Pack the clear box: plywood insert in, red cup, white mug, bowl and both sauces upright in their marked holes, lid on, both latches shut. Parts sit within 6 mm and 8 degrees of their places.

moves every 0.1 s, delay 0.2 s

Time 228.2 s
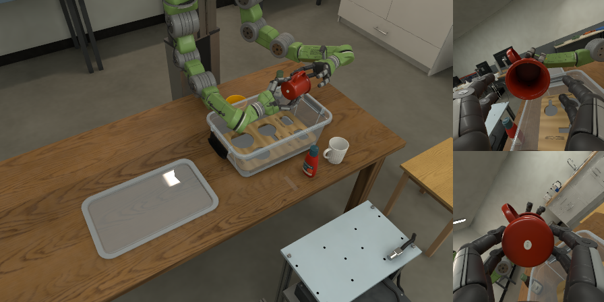C547 R561718535582486556546574450066t519458646i518540646m482539646r482460646e474736568 L579718551426500433438539569112t518564646i518436647m482436647r482564646e567733641

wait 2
L495499497t500494500i500505500m500505500r500495500
L490498493499500501500
L485498488i500505500r500495500
L481499485t500498500i500505500m500505500r500495500
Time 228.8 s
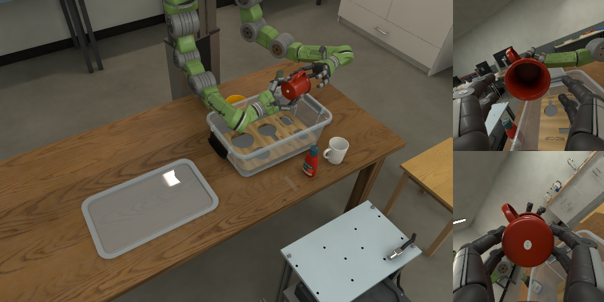C547 R561718535582486556546573450066t519458646i518540646m482539646r482460646e474736568 L577718549426500433438539568107t518561647i518438647m482438647r482562646e566733641

L484499486i500505500m500505500r500494500
Ri501475495m501478496r501525495 L488499491t500499500i500505500m500505500
L494499496t500497500i500505500m500505500r500494500
Lt500497500i500505500m500505500r500494500
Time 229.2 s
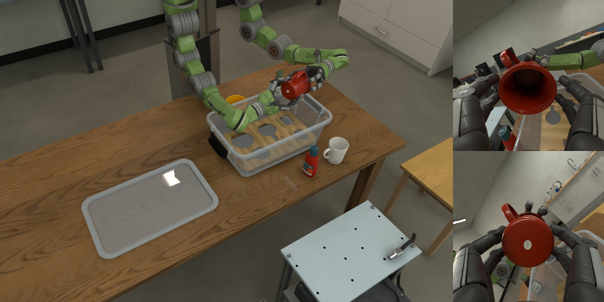C547 R561718535582486556546573450066t519458646i518540646m482539646r482460646e474736568 L571718543426499433438539568098t518558647i518444646m482444647r482556646e563734639

Lt500496500i500505500m500505500r500494500
Lt500496500i500505500m500505500r500494500
Lt500496500i500505500m500505500r500494500
Ri501475495m501478497r501525495 Lt500496500i500505500m500505500r500495500
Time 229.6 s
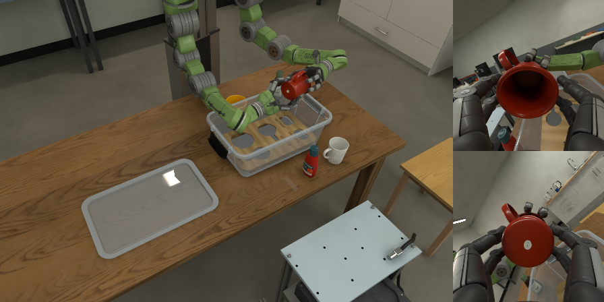C547 R561718535582486556546573450066t519459646i518540646m482539646r482460646e474736568 L570718543426499433438539568088t518554646i518450646m482449647r482549646e563734638

Lt500496500i500505500m500505500r500494500
Lt500496500i500505500m500505500r500495500
Ri501475495m501477496r501525495 Lt500496500i500505500m500505500r500495500
Lt500496500i500501500m500501500r500499500
